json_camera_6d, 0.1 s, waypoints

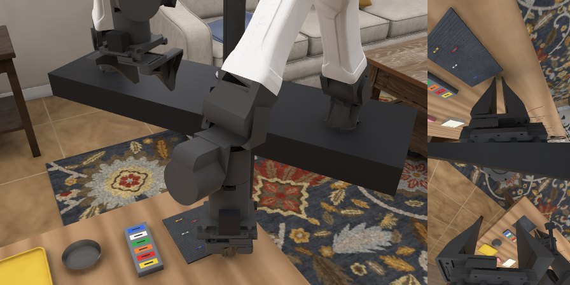R -110 -113 735, 2 85 53, 90 22 -38, 75. L 23 169 639, 1 94 34, 100 0 -2, 12. Camera 511, -1 -83 -56
{"right": {"position": [-0.110, -0.113, 0.735], "rotation": [0.440, -0.483, 0.757, 0.898, 0.222, -0.380], "gripper": 0.075}, "left": {"position": [0.023, 0.169, 0.639], "rotation": [0.023, -0.342, 0.939, 1.000, 0.003, -0.023], "gripper": 0.012}}

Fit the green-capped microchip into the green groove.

{"right": {"position": [-0.110, -0.113, 0.735], "rotation": [0.440, -0.483, 0.757, 0.898, 0.223, -0.380], "gripper": 0.075}, "left": {"position": [0.023, 0.168, 0.639], "rotation": [0.022, -0.342, 0.940, 1.000, 0.008, -0.020], "gripper": 0.000}}
